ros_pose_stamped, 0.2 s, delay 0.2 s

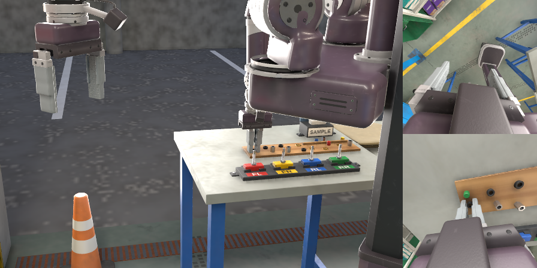R 353 -329 22, 1 -1 -100, -71 -71 0, 14. L 324 432 357, 0 0 -100, 0 -100 0, 94. Base. Camera -262 970 562, 50 -80 -33, -85 -53 1
right_pose: {position: {x: 0.3526, y: -0.3292, z: 0.0216}, orientation: {x: 0.924, y: -0.381, z: 0.004, w: 0.003}}
right_gripper: {position: 0.0138}
left_pose: {position: {x: 0.3235, y: 0.4324, z: 0.3569}, orientation: {x: -1.000, y: 0.000, z: 0.001, w: 0.000}}
left_gripper: {position: 0.0940}
base: {forward: 0.0000, left: 0.0000, turn_left: 0.000}

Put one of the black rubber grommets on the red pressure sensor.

right_pose: {position: {x: 0.3497, y: -0.3239, z: 0.0487}, orientation: {x: 0.924, y: -0.381, z: 0.004, w: 0.003}}
right_gripper: {position: 0.0122}
left_pose: {position: {x: 0.3234, y: 0.4324, z: 0.3569}, orientation: {x: -1.000, y: 0.000, z: 0.000, w: 0.000}}
base: {forward: -0.0001, left: 0.0000, turn_left: 0.000}
